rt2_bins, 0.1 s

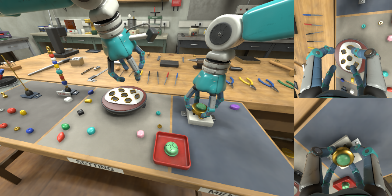R 488 4 39, -1 0 -100, -91 -42 1, 50, tips 0 -32 122, 32 0 122, 0 31 122, -31 0 122. L 439 231 140, 42 -4 -91, -45 -88 -17, 56, tips 0 35 123, 35 0 123, 0 -35 123, -35 0 123. Base. Head 26 35. Camera 155 38 280, 73 35 -58, 44 -90 0

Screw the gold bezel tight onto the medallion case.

0 128 128 128 128 128 100 169 128 134 127 121 128 126 128 120 126 136 128 126 128 128 128 128 128 128 141 128 128 128 128 128 128 128 128 128 128 128 128 128 128 128 128 128
